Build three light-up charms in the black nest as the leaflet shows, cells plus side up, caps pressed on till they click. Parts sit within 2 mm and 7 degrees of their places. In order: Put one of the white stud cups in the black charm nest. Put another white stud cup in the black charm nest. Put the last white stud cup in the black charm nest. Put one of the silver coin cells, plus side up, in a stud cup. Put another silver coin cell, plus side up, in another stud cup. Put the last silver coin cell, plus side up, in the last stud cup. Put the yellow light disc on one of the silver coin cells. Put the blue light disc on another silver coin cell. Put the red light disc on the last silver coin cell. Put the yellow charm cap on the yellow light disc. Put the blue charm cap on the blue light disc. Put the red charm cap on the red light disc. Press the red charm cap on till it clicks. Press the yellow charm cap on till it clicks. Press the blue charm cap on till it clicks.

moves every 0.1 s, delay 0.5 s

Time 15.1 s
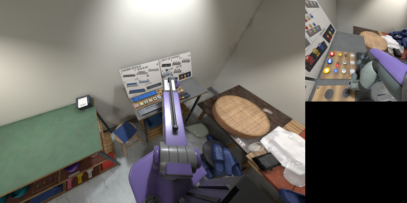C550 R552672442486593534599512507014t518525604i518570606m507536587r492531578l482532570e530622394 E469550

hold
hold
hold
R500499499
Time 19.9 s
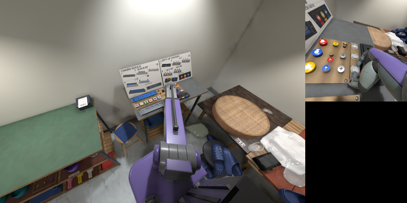C550 R559699443487594532599512507005t518530604i518564604m507534580r492530572l483531565e536645398 E469550

R540494495
R551497493
R554500493
R549501494
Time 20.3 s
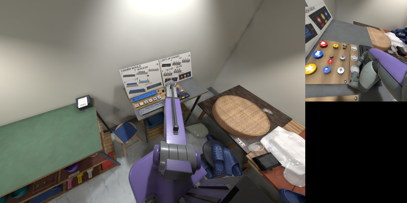C550 R560696443486594532599512507005t518530604i518564605m507534580r492530572l483531565e537642397 E469550

R536503496
R523504496
R511504498
R504502499
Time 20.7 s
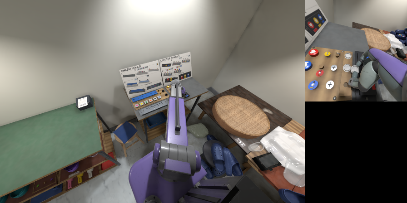C550 R573693442486594532599512507005t518530604i518564605m507534580r492530572l483531565e548639396 E469550

hold
hold
hold
R500503499
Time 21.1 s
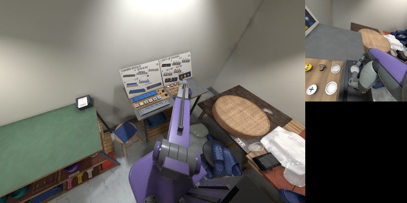C550 R588694440486594532599513507005t518530604i518564605m507534580r492530572l483531565e560640395 E469550

R500506499
R500507499
R499506499
R499504499
R500502499
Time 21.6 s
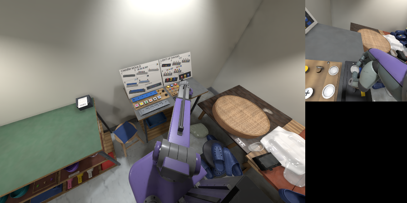C550 R589695440486594532599512507005t518530604i518564605m507534580r492530572l483531565e561641395 E469550

hold
R500500500
hold
hold
